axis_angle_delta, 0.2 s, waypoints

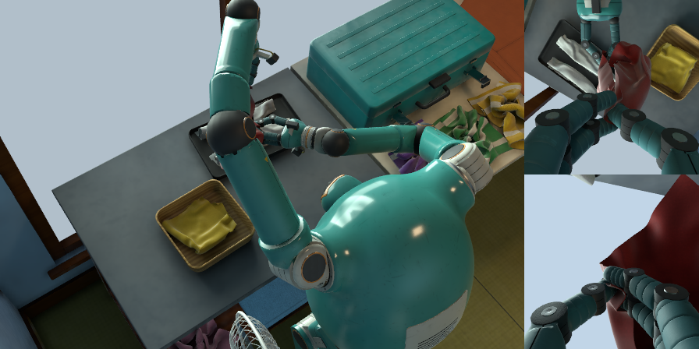R 494 49 1006, 80 56 -22, -57 82 1, 0, tips 0 -3 145, 12 1 146, -12 4 148. L 484 89 1237, 4 -5 -100, -53 85 -6, 0, tips 0 5 144, 12 -4 148, -12 0 145. Base. Camera -393 620 2466, 43 -29 -85, -53 -85 2

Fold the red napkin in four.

right position: -0.5 -1.2 0.6; rotation: -0.39 0.48 0.79 3.0; thumb: 0.0 2.6 -1.7; index: 0.0 -1.7 -1.0; middle: 0.0 -2.3 -1.3
left position: -0.2 0.2 0.2; rotation: 0.04 0.08 -1.00 5.6; thumb: 0.0 -2.4 -1.5; index: 0.0 2.4 -1.4; middle: 0.0 1.6 -0.9
base: 0.0 0.0 0.0
